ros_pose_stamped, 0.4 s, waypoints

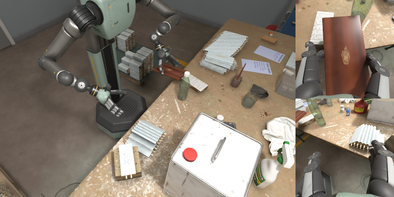R 417 -364 129, 75 43 -51, 50 -87 0, 126, tips 0 -76 145, 23 75 146, 0 74 147, -23 75 146. L 467 67 98, 69 -21 -69, -25 -97 4, 105, tips 0 64 146, 23 -84 143, 0 -59 148, -23 -78 145. Camera 910 -822 938, -37 53 -76, 81 58 1
right_pose: {position: {x: 0.4168, y: -0.3645, z: 0.1293}, orientation: {x: -0.838, y: -0.224, z: -0.480, w: 0.126}}
right_gripper: {position: 0.1261}
right_thumb: {thumb_x: 0.0000, thumb_y: -0.0755, thumb_z: 0.1449}
right_index: {index_x: 0.0230, index_y: 0.0746, index_z: 0.1463}
right_middle: {middle_x: 0.0000, middle_y: 0.0740, middle_z: 0.1467}
right_ring: {ring_x: -0.0230, ring_y: 0.0746, ring_z: 0.1463}
left_pose: {position: {x: 0.4671, y: 0.0675, z: 0.0980}, orientation: {x: 0.914, y: -0.110, z: 0.385, w: 0.066}}
left_gripper: {position: 0.1050}
left_thumb: {thumb_x: 0.0000, thumb_y: 0.0639, thumb_z: 0.1455}
left_index: {index_x: 0.0230, index_y: -0.0837, index_z: 0.1433}
left_middle: {middle_x: 0.0000, middle_y: -0.0588, middle_z: 0.1477}
left_ring: {ring_x: -0.0230, ring_y: -0.0778, ring_z: 0.1453}

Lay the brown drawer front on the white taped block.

right_pose: {position: {x: 0.4168, y: -0.3646, z: 0.1292}, orientation: {x: -0.839, y: -0.224, z: -0.480, w: 0.126}}
right_thumb: {thumb_x: 0.0000, thumb_y: -0.0749, thumb_z: 0.1450}
right_index: {index_x: 0.0230, index_y: 0.0742, index_z: 0.1465}
right_middle: {middle_x: 0.0000, middle_y: 0.0731, middle_z: 0.1469}
right_ring: {ring_x: -0.0230, ring_y: 0.0742, ring_z: 0.1465}
left_pose: {position: {x: 0.5702, y: 0.1325, z: 0.1098}, orientation: {x: 0.936, y: -0.137, z: 0.320, w: 0.052}}
left_gripper: {position: 0.0905}
left_thumb: {thumb_x: 0.0000, thumb_y: 0.0258, thumb_z: 0.1459}
left_index: {index_x: 0.0230, index_y: -0.0886, index_z: 0.1398}
left_middle: {middle_x: 0.0000, middle_y: 0.0011, middle_z: 0.1359}
left_ring: {ring_x: -0.0230, ring_y: -0.0783, ring_z: 0.1446}
